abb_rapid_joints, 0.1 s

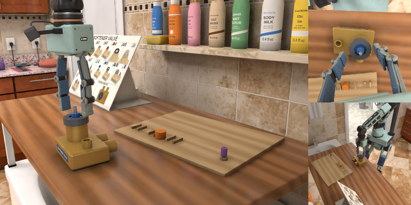R joints -58 32 -66 114 36 57 161, 452 40 126, 0 1 -100, 13 99 1, 70. Torso joints 341. Base. Camera -39 -463 302, 83 49 -25, 50 -86 -2
MoveAbsJ [-57.6,32.1,-66.1,114.3,36.1,57.0,161.3], vmax, fine, tool0;
g_MoveTo 70.2;
Set_torso [341.0];
Set_base [0.0,0.0,0.0];

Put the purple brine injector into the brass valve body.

MoveAbsJ [-54.2,29.9,-66.8,110.6,32.3,60.8,156.0], vmax, fine, tool0;
g_MoveTo 64.2;
Set_base [-0.2,0.0,0.0];
